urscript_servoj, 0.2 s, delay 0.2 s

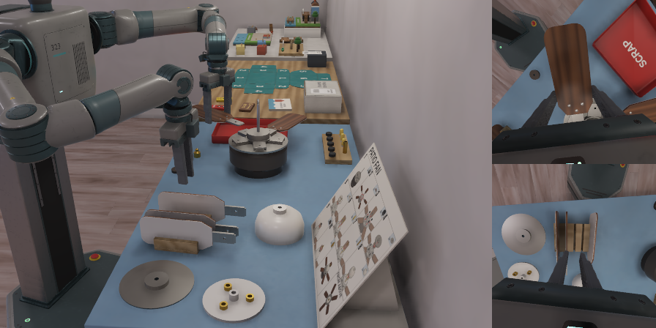R joints 79 41 -76 105 -94 94 -120, 599 -192 196, 0 9 -100, -3 100 9, 28. L joints 90 61 -96 126 -93 86 -137, 474 312 171, -3 0 -100, 37 93 -1, 84. Torso joints 711. Base. Camera 1147 -1209 771, -32 85 -43, 94 35 -1
servoj([1.3781, 0.7140, -1.3231, 1.8250, -1.6422, 1.6380, -2.0864]) # right
rq_move(199) # right
servoj([1.5634, 1.0703, -1.6688, 2.2009, -1.6179, 1.5023, -2.3901]) # left
rq_move(88) # left
set_torso([0.711])
set_base([0.000, 0.000, 0.0000])

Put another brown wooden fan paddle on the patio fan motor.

servoj([1.4075, 0.6752, -1.3611, 1.7948, -1.6768, 1.7039, -2.0762]) # right
servoj([1.4948, 1.2823, -1.6911, 2.1744, -1.6896, 1.4545, -2.7824]) # left
rq_move(108) # left
set_base([0.000, 0.000, 0.0003])
